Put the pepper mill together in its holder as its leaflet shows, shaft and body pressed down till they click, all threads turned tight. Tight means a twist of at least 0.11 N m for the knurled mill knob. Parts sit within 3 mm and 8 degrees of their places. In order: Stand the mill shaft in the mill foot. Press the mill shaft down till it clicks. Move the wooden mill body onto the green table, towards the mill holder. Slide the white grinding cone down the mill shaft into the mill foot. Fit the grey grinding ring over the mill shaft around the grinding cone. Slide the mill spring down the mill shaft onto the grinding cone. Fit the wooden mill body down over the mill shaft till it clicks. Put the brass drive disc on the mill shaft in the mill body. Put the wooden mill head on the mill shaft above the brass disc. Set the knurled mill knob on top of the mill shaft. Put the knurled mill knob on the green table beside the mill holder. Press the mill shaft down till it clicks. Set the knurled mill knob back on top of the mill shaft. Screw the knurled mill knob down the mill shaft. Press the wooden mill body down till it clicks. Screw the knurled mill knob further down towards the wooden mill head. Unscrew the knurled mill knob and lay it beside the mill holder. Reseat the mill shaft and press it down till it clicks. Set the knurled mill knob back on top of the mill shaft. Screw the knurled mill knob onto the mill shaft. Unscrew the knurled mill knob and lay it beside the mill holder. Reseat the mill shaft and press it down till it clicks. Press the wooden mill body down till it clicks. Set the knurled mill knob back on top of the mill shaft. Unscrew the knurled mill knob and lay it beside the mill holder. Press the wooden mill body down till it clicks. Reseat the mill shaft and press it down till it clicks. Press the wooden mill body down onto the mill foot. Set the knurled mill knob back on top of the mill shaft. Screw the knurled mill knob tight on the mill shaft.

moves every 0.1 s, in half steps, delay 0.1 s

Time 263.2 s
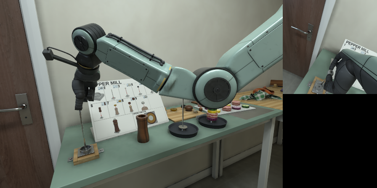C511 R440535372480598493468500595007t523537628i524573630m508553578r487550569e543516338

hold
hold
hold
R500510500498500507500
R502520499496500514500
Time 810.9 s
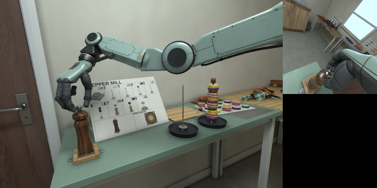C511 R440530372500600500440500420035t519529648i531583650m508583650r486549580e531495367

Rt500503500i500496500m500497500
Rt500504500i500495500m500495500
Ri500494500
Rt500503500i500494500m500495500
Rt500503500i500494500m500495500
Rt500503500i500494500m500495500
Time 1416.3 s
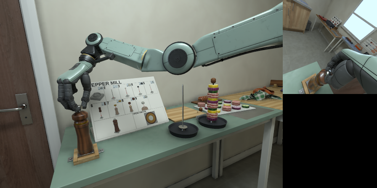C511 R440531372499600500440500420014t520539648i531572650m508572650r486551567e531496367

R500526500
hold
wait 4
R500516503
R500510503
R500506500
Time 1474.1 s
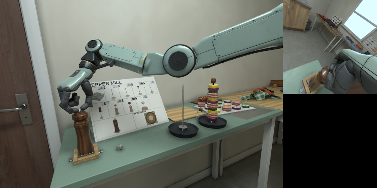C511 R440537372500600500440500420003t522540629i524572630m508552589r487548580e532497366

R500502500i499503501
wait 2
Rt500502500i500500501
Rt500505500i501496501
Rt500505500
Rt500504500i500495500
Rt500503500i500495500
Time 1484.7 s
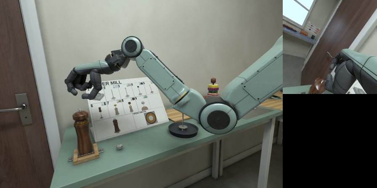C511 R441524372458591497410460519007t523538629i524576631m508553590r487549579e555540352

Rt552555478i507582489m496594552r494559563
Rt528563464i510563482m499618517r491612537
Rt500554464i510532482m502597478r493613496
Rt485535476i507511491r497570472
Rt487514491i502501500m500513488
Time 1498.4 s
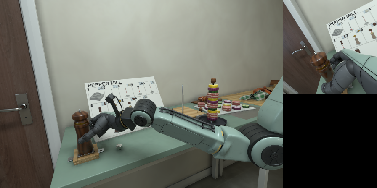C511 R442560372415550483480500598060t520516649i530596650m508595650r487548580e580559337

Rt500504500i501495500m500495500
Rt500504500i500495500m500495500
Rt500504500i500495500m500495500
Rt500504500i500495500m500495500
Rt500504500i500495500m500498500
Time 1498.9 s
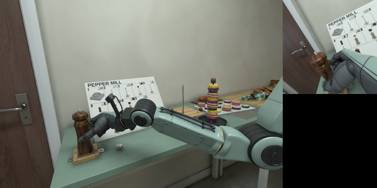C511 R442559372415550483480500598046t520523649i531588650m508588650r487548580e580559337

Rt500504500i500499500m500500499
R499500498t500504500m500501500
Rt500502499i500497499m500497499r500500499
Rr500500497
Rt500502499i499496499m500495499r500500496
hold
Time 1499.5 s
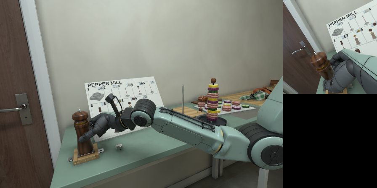C511 R442560372415550483480500598043t520525648i531586650m508587650r487548576e580559337

Rt500503500m500497500r500501497
Ri500497500
Rt501505500i500496500
Rt501513498i500492499m500493498r500500499
Rt502522495i499488497m499488496r500501497
Rt502525494i499486497m499487496
Rt502525494i498486497m499486496r500501497
R502496499r500501497
Rr500501497
R500494500
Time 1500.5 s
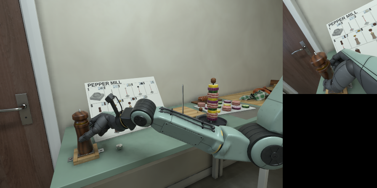C511 R442559372415550483480500598040t519526648i531585650m508586650r487551570e580559337

R500492500
hold
R500490500
hold
hold
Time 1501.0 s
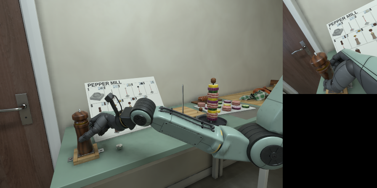C511 R442559372415551483480500598040t518526648i530585650m508586650r487551568e579559337

hold
hold
Rt505525494m500487496r500501499
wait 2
R502498499
R502500499
R503502500
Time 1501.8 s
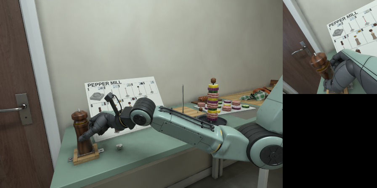C511 R441559372415550483480500598040t518526648i530585650m508586650r487552567e579559337

R503502500
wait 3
R502500499t502513498i500493499m500494499
Rt499500500i500499500m500499500
Rt500499500i500501500m500501500
hold
Rt500499500i500501500m500501500
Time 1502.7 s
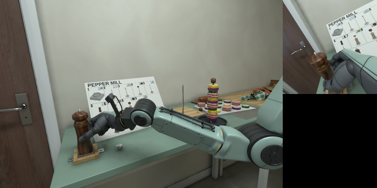C511 R442559372415550483480500598044t519524649i530586650m508587650r487552567e580559337

hold
Rt500495500i500505500m500504500r500500501
Rt500493500i500509499m500509499r500498505
Rt500490500i500512499m500511499r500499506
Rt501490500i500511500m500511500r500499506
Rt501492500m500507500r500499506
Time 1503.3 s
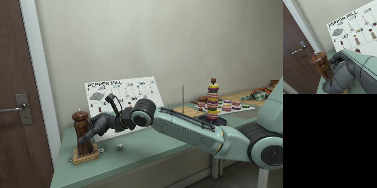C511 R442559372415550483480500598066t519514649i531599650m508599650r487551573e580559337

Rr500498505
Rt500498500r500498505
hold
hold
hold
R515494503
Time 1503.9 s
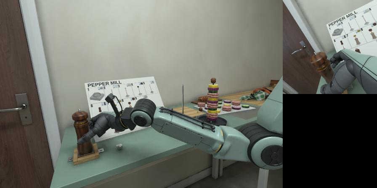C511 R442559372415550483480500598074t519509649i531602650m508603650r487548580e580559337

R534488505
R545484509
R547484509
R545486509
R536488508
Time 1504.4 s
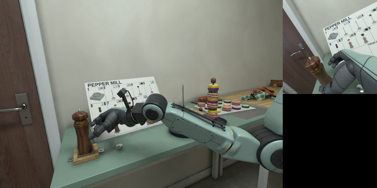C511 R453555374415550483480500598074t519509649i531602650m508603650r487548580e588562336

R528492505
R518492503
R510496502
hold
hold
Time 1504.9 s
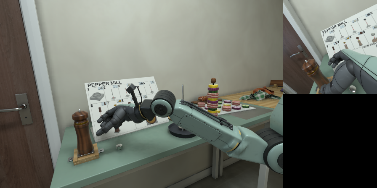C511 R458554375415550483480500598074t519509649i531602650m508603650r487548580e591563336

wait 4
R501500502503494497500t500504500i500497500m500497500
R504498505508488493500t500507500i500494500m500493500
R508494506512482490500t500510500i500491500m500490500
R508494506515478487500t500511500i500489500m500489500
R508496506518476487500t500510500i500489500m500489500
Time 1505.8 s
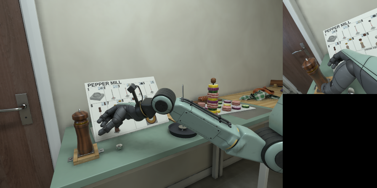C511 R459554376420556478470495595059t520517649i531595650m508595650r487548580e591563338

R508498506518474484500t500508500i500495500m500495500
R509498508518474484500t500502500i500496500m500496500
R508498506518474484500t500498500m500499500
R508500506518474484500t500503499i500496499m500496499r500500499
R508502506518474484500t500501500i500499500m500499500r499500500
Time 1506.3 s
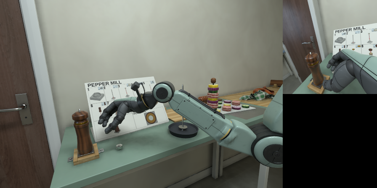C511 R462554377436572472446485583043t520524649i531586650m508586650r487548580e587561343

R508504506518472484500t500503500i500499500m500499500r500500499
R508506506518472484500t500500501i500501500m500501500r500500501
R507506505518474484500m500501500
R507508505518474484500
R508510506518474484500t500500499
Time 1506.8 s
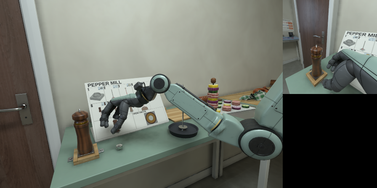C511 R465556379455585472424481562040t520526649i531585650m508585649r487548580e582558348

R508512503518474484500
R508512503518474484500
R507514505518474484500
R508516503518474484500
R508516503518474484500
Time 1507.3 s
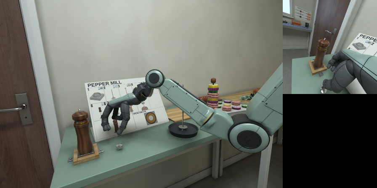C511 R468560380475595479409484538040t520526648i531585650m508586650r487548580e577555351

R508520503518474484500
R507520502518474484500
R507520502517476486500
R507520502515478487500
R507518502512482490500
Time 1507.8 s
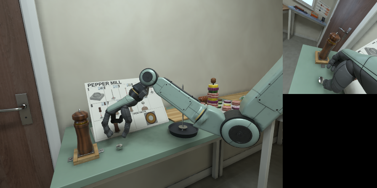C511 R471566382493599492401494512040t520526648i531585650m508586650r487548580e573552353

R504514502511486491500
R503510500508490493500
R503506500505494496500
hold
hold
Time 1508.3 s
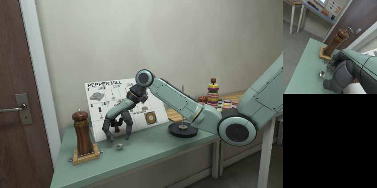C511 R472569382500600500400500501040t520526648i531585650m508586650r487548580e571552353

hold
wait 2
R500510487
R499520477
R500526482
R499528490
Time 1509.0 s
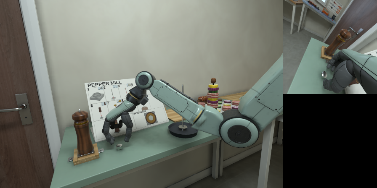C511 R472572379500600500400500501040t520526648i531585650m508586650r487548580e573553351

R500524497
R502516499
R500508500
hold
R500500500
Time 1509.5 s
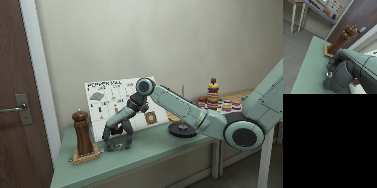C511 R472577378500600500400500501040t520526648i531585650m508586650r487548580e574554350

hold
Rt500501500i500499500m500499500
Rt500504500i500496500m500496500
hold
Rt500504500i500496500m500496500
Rt500503500i500496500m500496500
Rt500503500i500496500m500496500
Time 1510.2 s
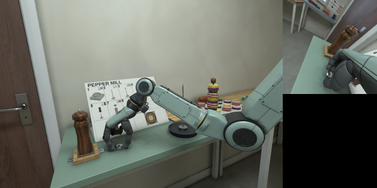C511 R472577378500600500400500501030t520531648i531580650m508580650r487548580e574554350

Rt500503500i500496500m500496500
Rt500503500i500496500m500496500
Rt500503500i500496500m500496500
Rt499503500i500496500m500496500
Rt499504500i500496500m500496500
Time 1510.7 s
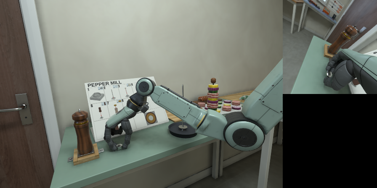C511 R472577378500600500400500501021t520534648i531575650m508575650r487548580e574554350

Rt500501500i500495500m500495500
Rt500501500i500499500m500499500
Rt501506499i499498499m500498499r500500498
Rt501512497i499497498m500497498r500500496
Rt501514496i499496498m500495497
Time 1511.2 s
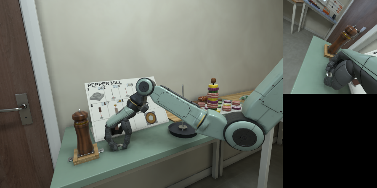C511 R472577378500600500400500501018t520536649i530572650m508573650r487549578e574554350

R500498500t501513496i499494498m500494497r500500496
R500482500500498500500r500500497
R498464501t500511497i499493498r500500497
R494450505500496500500r500500497
R489442509500492500500
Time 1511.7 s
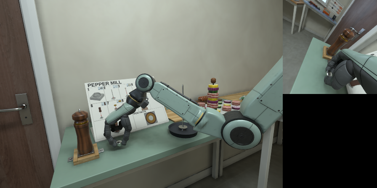C511 R472570379499600500400499499016t520537648i531572650m508573649r487549573e572552352

R479430515500484500500r500501497
R469420522499478498500
R464412526499474498500r500501497
R462408527500474500500
R462406527500474500500r500501498
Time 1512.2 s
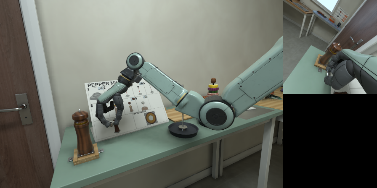C511 R463548385500600500402500479016t520537648i531572650m508573649r487550569e556537363

R463406524500472500500
R460408518500468500500
R458412512501468502500r500501499
R456424501500466503500
R460438487498466501500
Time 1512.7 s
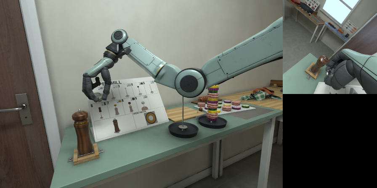C511 R452524389500600500414500450016t520537648i531572650m508573649r486551567e540510373

R463462469500466500500
R465484453501466502500
R469500445501468502500
R473510447500472500500
R479522454498478501500
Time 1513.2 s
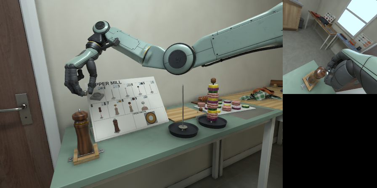C511 R443519378501600500432501427016t520537648i531572650m508573649r486551567e533496371

R486530468500484503500
R491530484
R496524495500498500500
R500512500
hold
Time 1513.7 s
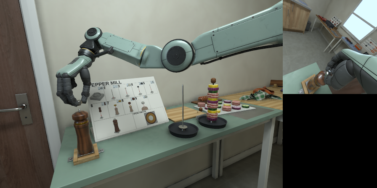C511 R440526372500600500440500420016t520537648i531572650m508573649r486551567e531493367

hold
hold
hold
R500504500
R499508498
R499510498
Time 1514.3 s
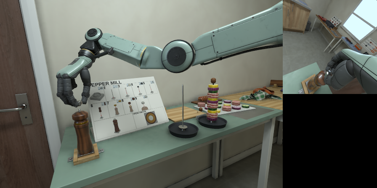C511 R440527372500600500439500420016t520537648i531572650m508573649r486551567e531494367

R500510500
R500508500
R500504500
R500502500
hold
